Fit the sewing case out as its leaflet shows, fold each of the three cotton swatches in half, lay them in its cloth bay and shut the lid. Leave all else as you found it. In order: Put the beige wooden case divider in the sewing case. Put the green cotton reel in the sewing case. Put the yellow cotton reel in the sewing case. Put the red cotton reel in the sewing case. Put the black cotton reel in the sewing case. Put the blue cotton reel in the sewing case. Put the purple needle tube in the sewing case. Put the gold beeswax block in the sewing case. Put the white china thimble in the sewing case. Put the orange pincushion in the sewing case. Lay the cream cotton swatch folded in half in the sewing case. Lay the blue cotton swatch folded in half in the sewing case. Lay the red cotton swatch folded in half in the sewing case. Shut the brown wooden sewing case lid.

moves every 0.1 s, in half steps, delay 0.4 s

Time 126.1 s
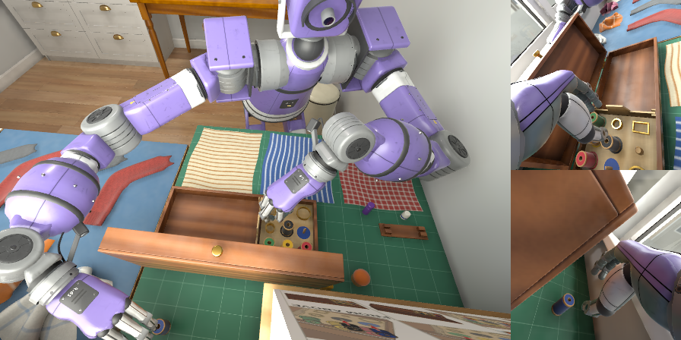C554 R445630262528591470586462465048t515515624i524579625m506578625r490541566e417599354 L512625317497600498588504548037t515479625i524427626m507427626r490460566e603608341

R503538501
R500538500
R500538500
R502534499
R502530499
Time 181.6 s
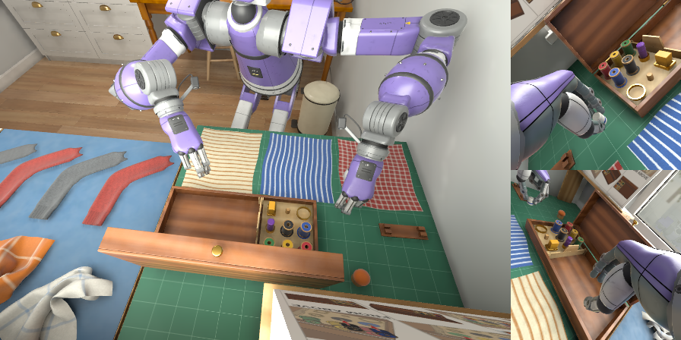C554 R463621346508599485547483413035t515522624i523572626m506572625r490540566e400616417 L551636327499600497543504590010t514467624i524443626m506442625r490457555e611575406

L432502498498532501500
L431506500498530501500
L430510502500526500500
L442514502500518500500
L459522503500510500500
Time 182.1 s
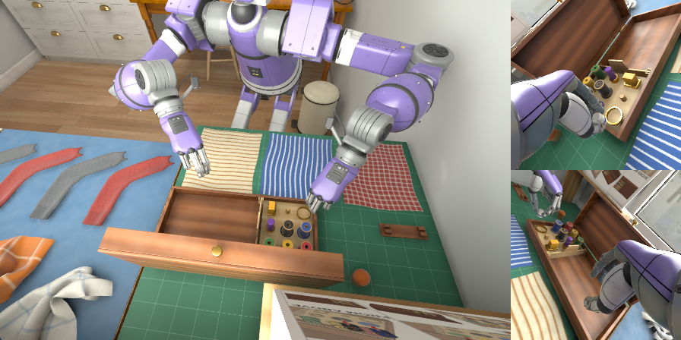C554 R463621346508599485547483413035t515522624i523572626m506572625r490540566e400616417 L534636327497600497568504573010t514467624i524443625m506442625r490457555e607591396

L479520501
L494512502
L498504501t502488496
Lt502487496
Li499508497m500505498
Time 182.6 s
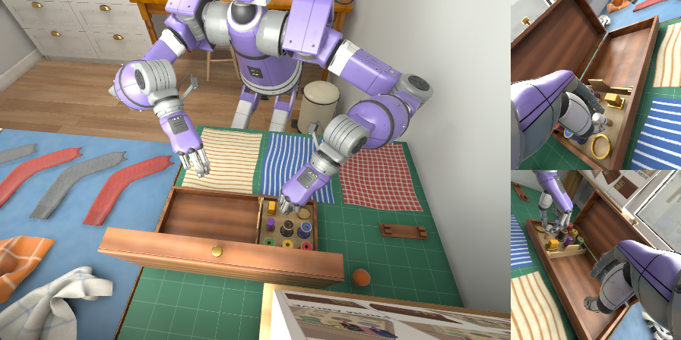C554 R463621346508599485547483413035t515522624i523572626m506572625r490540566e400616417 L521640327497600498578504562010t514467624i524443625m506442625r490457555e600603388

hold
L498500501499500503500
L499504503498500504500
L501508502499500503500
L500510500
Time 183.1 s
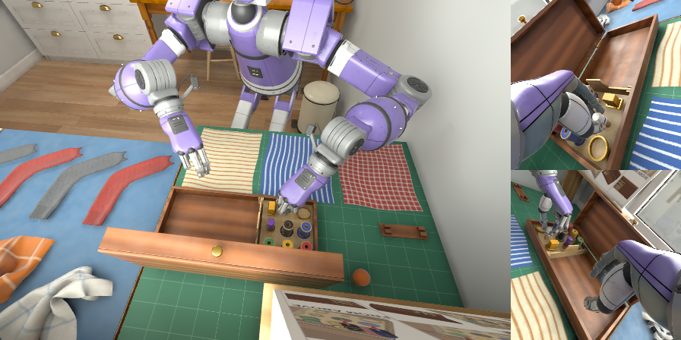C554 R463621346508599485547483413035t515522624i523572626m506572625r490540566e400616417 L521641327497600498578504562010t514467624i524443625m506442625r490457555e600603388

L499510498
L500510500
L500510500
L500508500
L500504500
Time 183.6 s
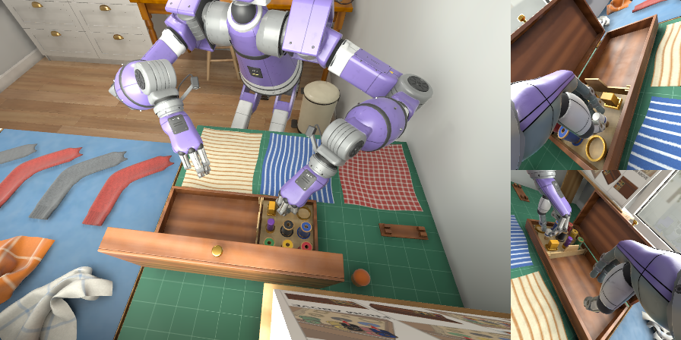C554 R463621346508599485547483413035t515522624i523572626m506572625r490540566e400616417 L520643328495600497578505562010t514467624i525443625m506442625r490457555e600604389

hold
hold
L500504500
L500508500
L500510500
L500508500
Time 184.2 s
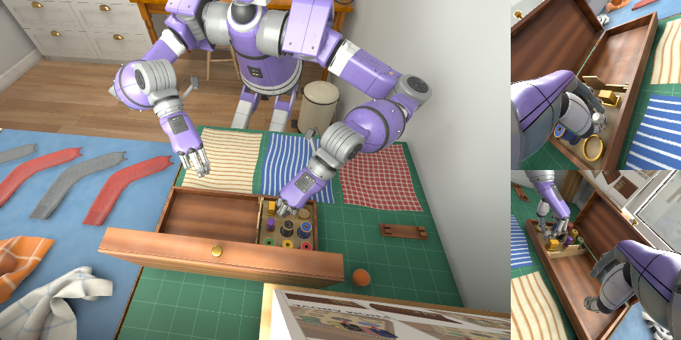C554 R463621346508599485547483413035t515522624i523572626m506572625r490540566e400616417 L520644328495600497578505562010t514467624i525443625m506442625r490457555e601604389

L500506500
L500504500
hold
hold
L500502500t501494498i499504498m500502499
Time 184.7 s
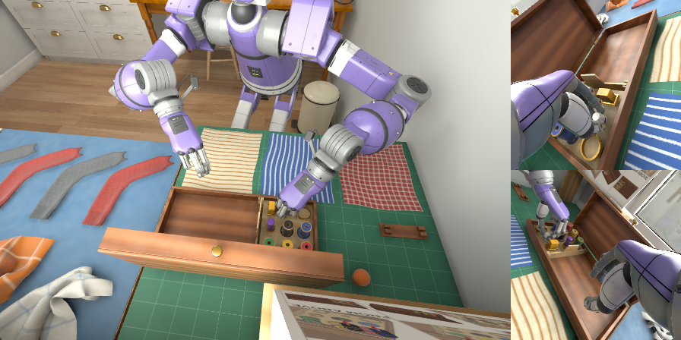C554 R463621346508599485547483413035t515522624i523572626m506572625r490540566e400616417 L520646328495600497578506562009t514467624i525443625m506442625r490457555e601604389

Lt500501500i500501500m500501500
Li500499500m500499500
Lt500501500i500498500m500498500
Lt500502500i500497500m500497500
Lt500503500i500497500m500497500
Lm500497500
L500500500t501500500i499496500r500502504
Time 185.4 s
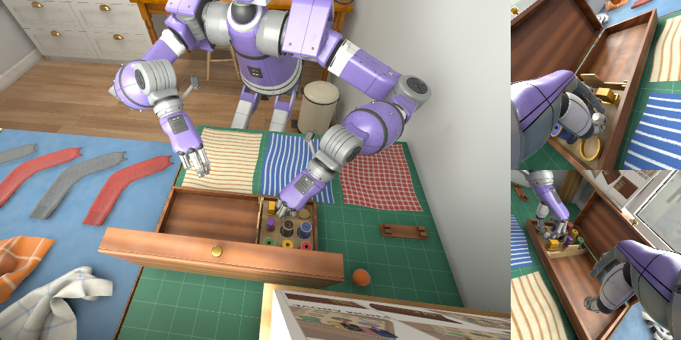C554 R463621346508599485547483413035t515522624i523572626m506572625r490540566e400616417 L520646328495600497578505562013t514469624i525442625m506440625r490457555e600604389

Lr500503506
Lm500499500r500502508
hold
Lr500500504
Lr500500503
L500488500t500506500i500494500m500494500e501490497
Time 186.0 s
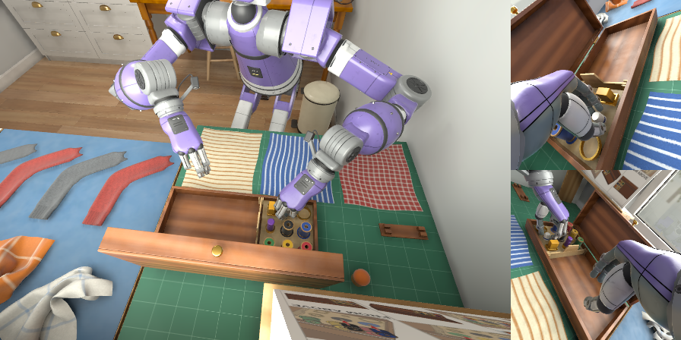C554 R463621346508599485547483413035t515522624i523572626m506572625r490540566e400616417 L520646328495600497578505562019t515470624i524436625m506436625r490460561e600604389

L500468500t500512500i500489500m500489500
L512450497t500515500i500486500m500486500
L530440490
L552444481501500497500
L570460472
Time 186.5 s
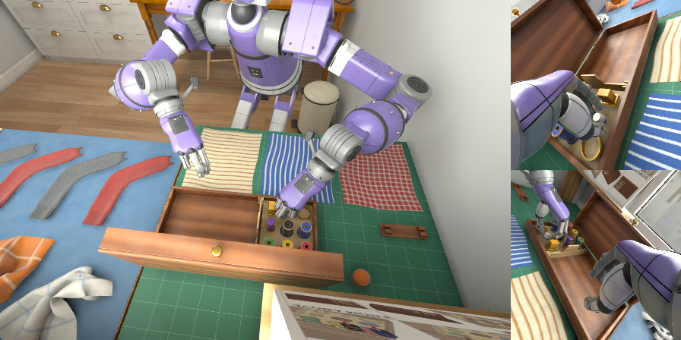C554 R463621346508599485547483413035t515522624i523572626m506572625r490540566e400616417 L520644328495600497578505563030t515475624i524430625m506431625r490460566e601603389

L576480463501498497500
L578494454501496497500
L574502445502494499500
L569506437500492500500
L563508431500490500500
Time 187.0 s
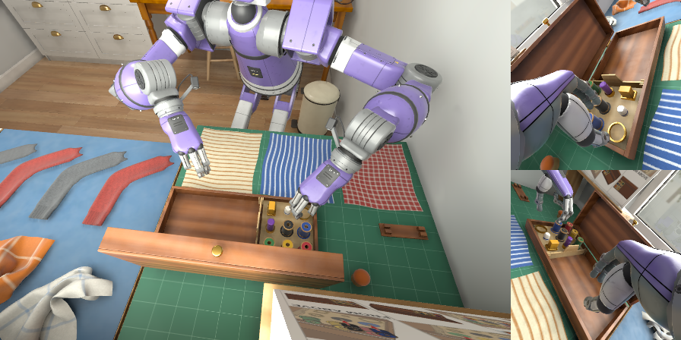C554 R463621346508599485547483413035t515522624i523572626m506572625r490540566e400616417 L534632322497600497578504563050t515486624i524421625m506421625r490460566e604595392

L558508427499490498500
L549510425499494498500
L545512419
L533518422
L523524428
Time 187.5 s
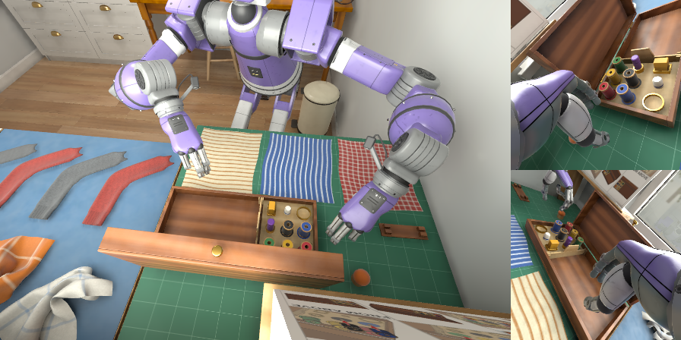C554 R463621346508599485547483413035t515522624i523572626m506572625r490540566e400616417 L552633306497600498573504568050t515486624i524421625m506421625r490460566e601600388

L513530446
L505534468
L500528486
hold
L499502498
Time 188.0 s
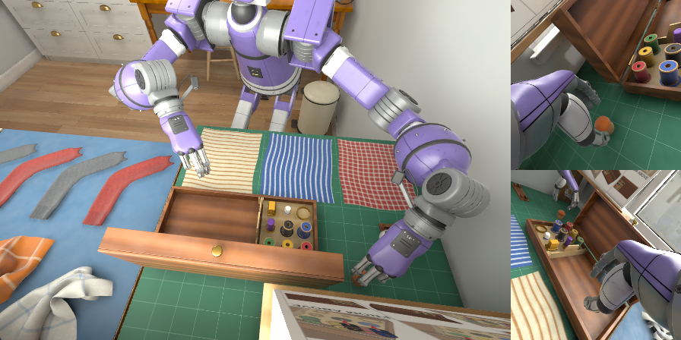C554 R463621346508599485547483413035t515522624i523572626m506572625r490540566e400616417 L560638287496600498573504569050t515486624i524421625m506421625r490460566e586605374

hold
hold
L500504500
L500510500
L499516498
L499520498
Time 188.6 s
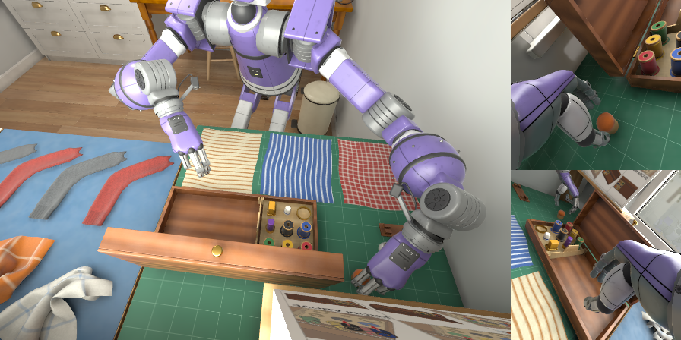C554 R463621346508599485547483413035t515522624i523572626m506572625r490540566e400616417 L560642285497600497572504569050t515486624i524421625m506421625r490460566e584606373

L501522497
L502522499
L500516500
L500512500
hold
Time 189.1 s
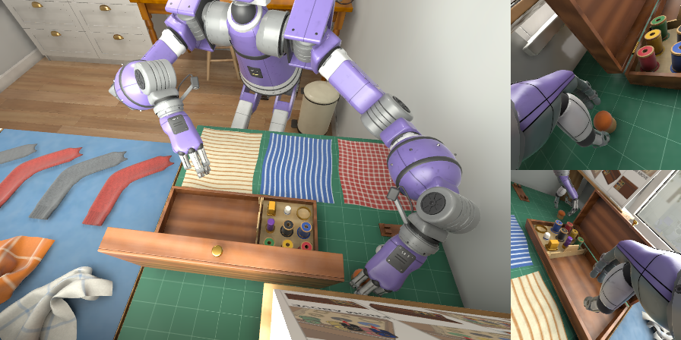C554 R463621346508599485547483413035t515522624i523572626m506572625r490540566e400616417 L560646285497600497572504569050t515486624i524421625m506421625r490460566e584608373

hold
hold
Lt500494500i500505500m500505500
hold
Li500505500m500505500
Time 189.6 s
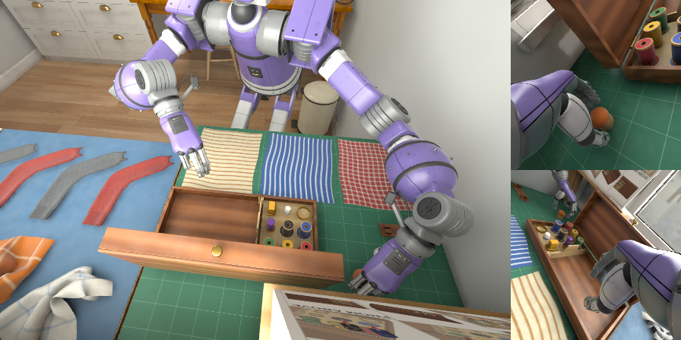C554 R463621346508599485547483413035t515522624i523572626m506572625r490540566e400616417 L560649285497600497572504569050t515486624i524421625m506421625r490460566e583609373

Lt500496500i500505500m500505500
Lt500497500i500505500m500505500
Lt500497500i500505500m500505500
Lt500496500i500505500m500505500
Li500503500m500505500
Lt500499500i500501500m500501500
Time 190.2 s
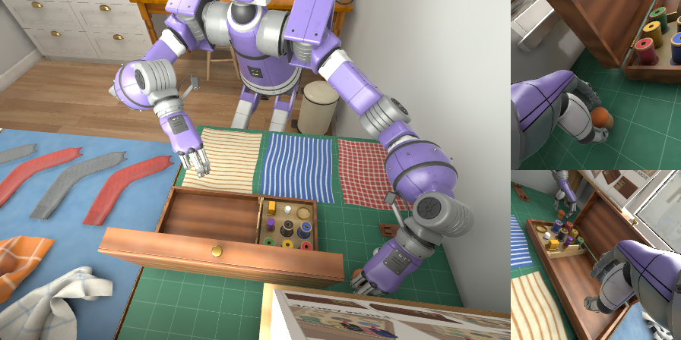C554 R463621346508599485547483413035t515522624i523572626m506572625r490540566e400616417 L560649285497600497572504569036t515479624i524429625m506429625r490460566e583609373

Lt501494499i499503499m500502499r500500499
Lt501488497i499506498m500504498r500500497
Lt501485497i499507498m500506498
Lr500500497
Lt501486497i499508498m500507498r500500497
hold
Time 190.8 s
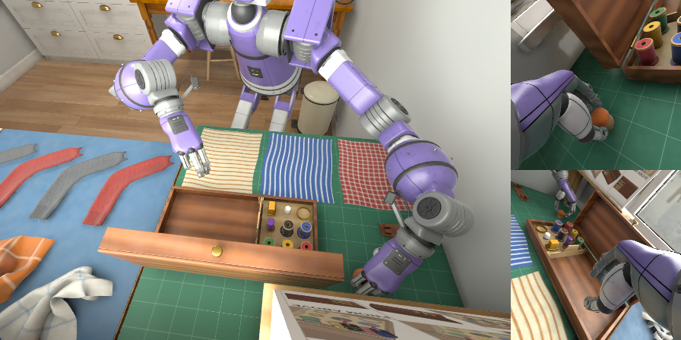C554 R463621346508599485547483413035t515522624i523572626m506572625r490540566e400616417 L560649285497600497572504569031t515478624i524431625m506432625r490460565e583609373

Lr500500497
hold
L498490501r500499497e507490500
L498470504
L499452520
L496446545500504500500r500499498
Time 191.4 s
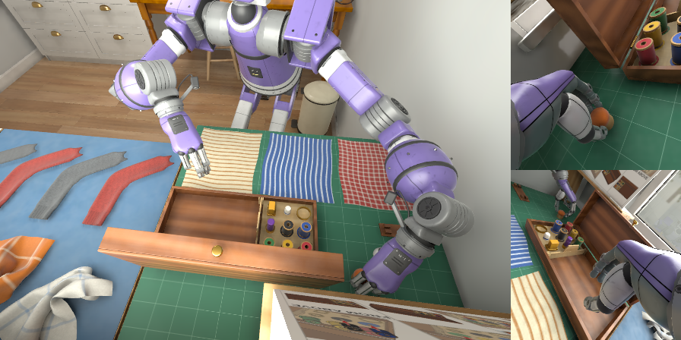C554 R463621346508599485547483413035t515522624i523572626m506572625r490540566e400616417 L560649285497600497572504569030t515477624i524432625m507433625r490460560e583609373

L493454566500508500500
L487466580501512502500
L482478586501514502500
L475484587501516502500
L463490583501518502500
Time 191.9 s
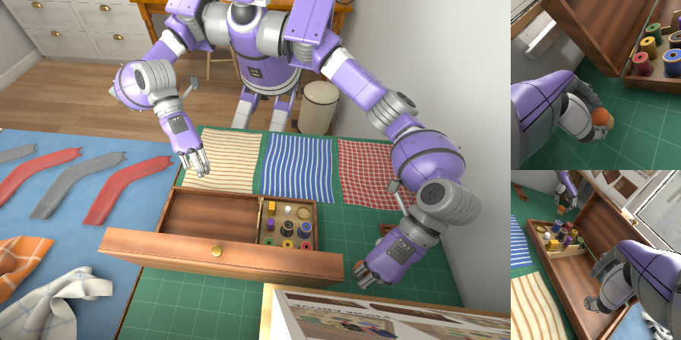C554 R463621346508599485547483413035t515522624i523572626m506572625r490540566e400617417 L559639291498600497574504568030t515477624i524432625m507433625r490458557e592604380

L449496576503520501500
L437502565503518501500
L426502555501516502500
L427506545501512502500
L431510533
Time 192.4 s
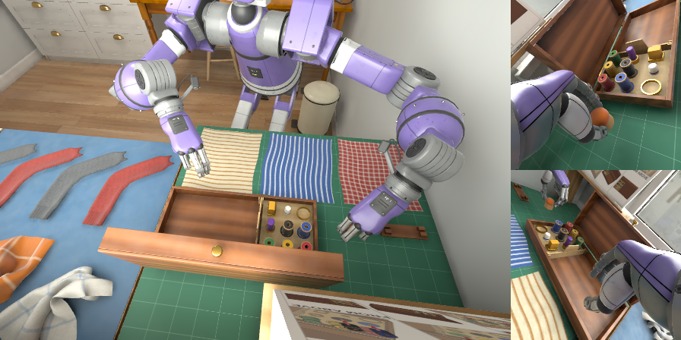C554 R463621346508599485547483413035t515522624i523572626m506572625r490540566e400617417 L552634313497600497582504557030t515477624i524432625m507433625r490458556e605595393

L444518524
L467526512
L486524504500502500500
L497512499e500498500
hold
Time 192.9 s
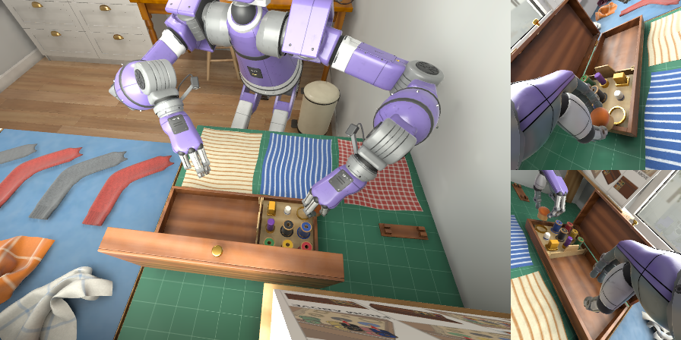C554 R463621346508599485547483413035t515522624i523572626m506572625r490540566e400617417 L534636325497600498587503548030t515477624i524432625m507433625r490458556e604598392

hold
hold
L500502500499500498500
hold
L498504501497500499500
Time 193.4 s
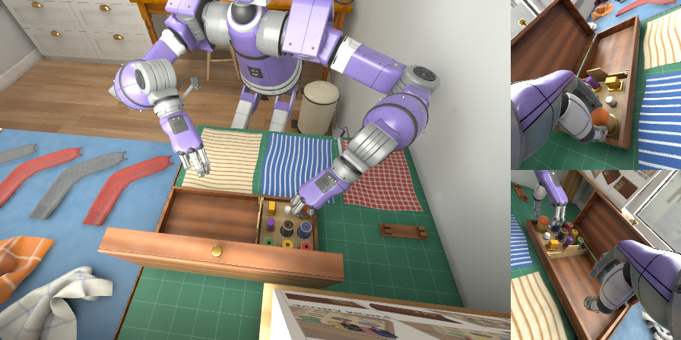C554 R463621346508599485547483413035t515522624i523572626m506572625r490540566e400616417 L532640326497600498588503548030t515477624i524432625m507433625r490458556e604598391

L498506501
L500508500
L502508499
L500508500
L500506500
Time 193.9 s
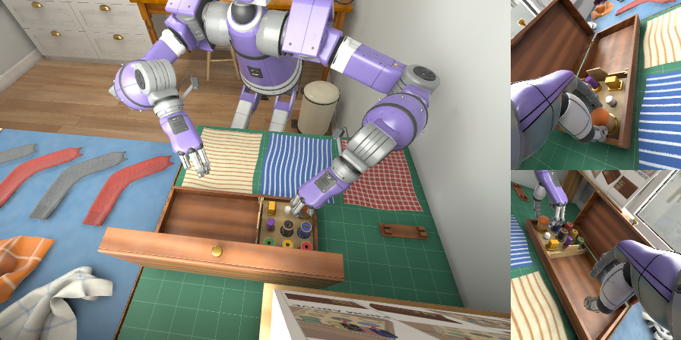C554 R463621346508599485547483413035t515522624i523572626m506572625r490540566e400616417 L531640326498600497588504548030t515477624i524432625m507433625r490458556e604598392

L500504500
hold
hold
hold
L500502500
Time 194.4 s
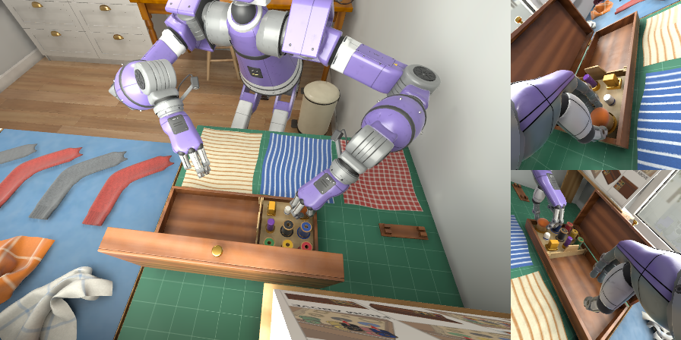C554 R463621346508599485547483413035t515522624i523572626m506572625r490540566e400616417 L532642326498600497588504548030t515477624i524432625m507433625r490458556e604599392

hold
L500504500
L500504500
L500504500
L500504500
hold
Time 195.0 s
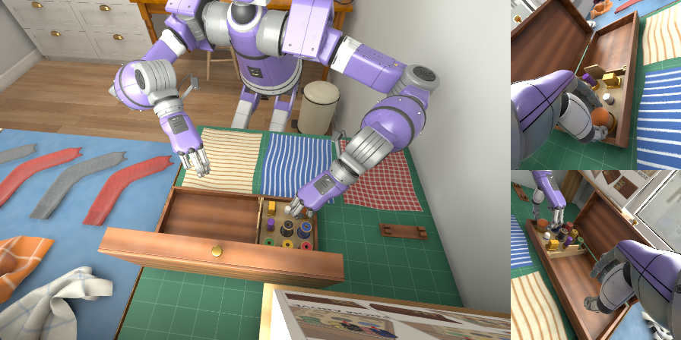C554 R463621346508599485547483413035t515522624i523572626m506572625r490540566e400616417 L532643326498600497588504548030t515477624i524432625m507433625r490458556e604599392

hold
Lt501493499i500504500m500504499
Lt500501500i500501500m500501500
Li500499500m500499500
Lt500501500i500498500m500498500
Lt500501500i500497500m500497500
Lt500502500i500497500m500497500
Lt500504500m500497500
hold
Lt500504500
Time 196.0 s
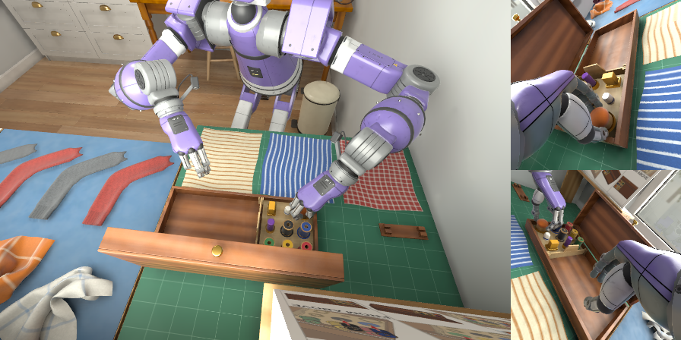C554 R463621346508599485547483413035t515522624i523572626m506572625r490540566e400616417 L532644326498600497588504548034t515479624i524429626m507430625r490458556e604599392

hold
Lt500503500
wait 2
L500482500
L500462500t501501500
L495440503500496500500t500498500i500499500m500498500r500501503
L488434508500490500500r500501505
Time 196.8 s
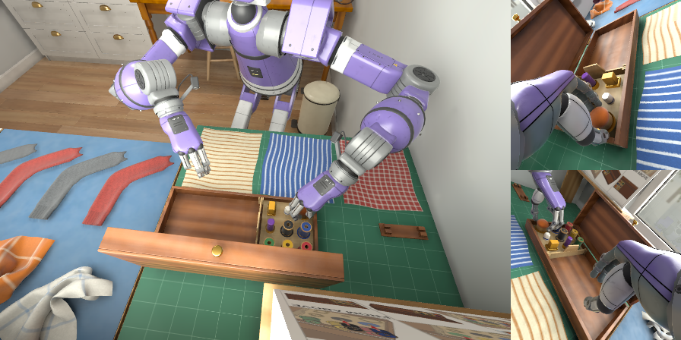C554 R463621346508599485547483413035t515522624i523572626m506572625r490540566e400616417 L532644326498600497588503548040t515483624i524427625m507427625r490458556e604599392

L476446515498482504500r500502507
L466464522499474506500r500501506
L463482524499470506500t500499500r500500505
L460488523499472506500r500500503
L468494521499478506500
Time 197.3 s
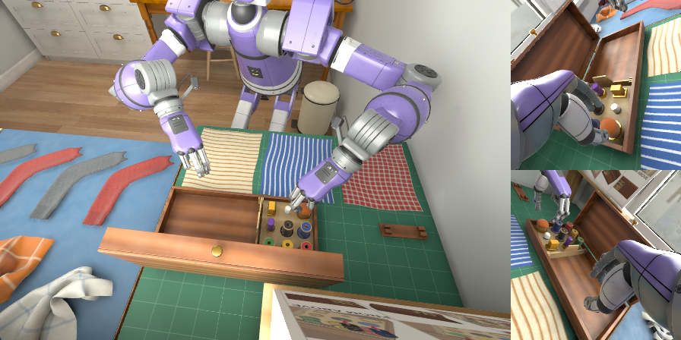C554 R463621346508599485547483413035t515522624i523572626m506572625r490540566e400616417 L529630327497600496584505554041t515482624i524426625m507426625r490459561e604596391

L480498513498486504500
L490500507499492503500
hold
L500500500500500500500
L500500500
